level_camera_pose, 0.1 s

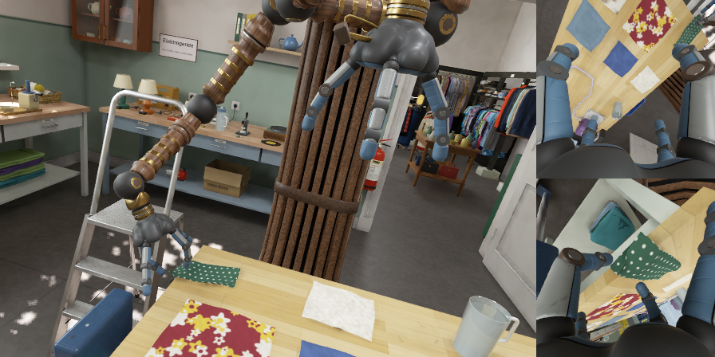R -187 651 876, 54 84 -10, 82 -55 -15, 68, tips 0 -44 179, 145 0 158, 0 43 179, -144 0 159. L 194 96 557, 0 100 0, -95 0 32, 195, tips 0 110 179, 110 0 179, 0 -110 179, -110 0 179. Camera 1524, 6 34 94, 99 -17 0
R453663469554584490582445485068t500500500i500500500m500500500r500500500 L549524389500600500405500532195t500500500i500500500m500500500r500500500

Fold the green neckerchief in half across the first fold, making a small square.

R451663470554584490582445485071t500499500m500503500r497500498
